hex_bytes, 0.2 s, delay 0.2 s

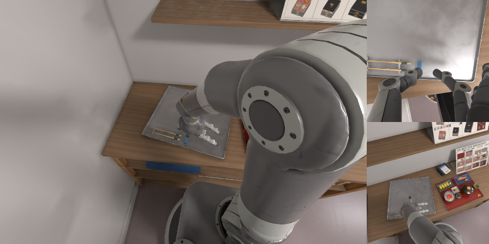R 45 662 400, 8 97 22, 95 -1 -30, 25, tips 0 -25 176, 30 125 157, 0 23 178, -30 125 157. Base. Camera 766, 0 82 57, 100 0 0

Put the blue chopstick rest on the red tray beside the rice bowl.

7C27C68A4800800800D5F800800800800800800800800800800800800800800800
